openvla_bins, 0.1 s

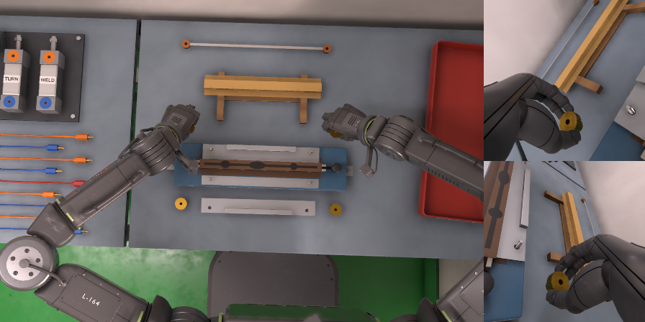R 215 -68 1179, 1 12 99, -82 -57 8, 21, tips 15 23 105, 21 56 105, 5 56 105, -8 36 47, -18 35 43. L -121 -76 1179, -1 13 99, -39 91 -12, 21, tips 12 -23 104, 20 -56 105, 5 -57 105, -9 -36 47, -18 -35 43. Base. Camera 1240, 0 -11 -99

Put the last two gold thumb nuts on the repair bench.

129 128 139 128 129 138 20 128 128 128 128 128 128 128 128 128 128 128 128 128 128 128 127 128 139 128 131 139 20 128 128 128 128 128 128 128 128 128 128 128 128 128 128 128 128 128 128
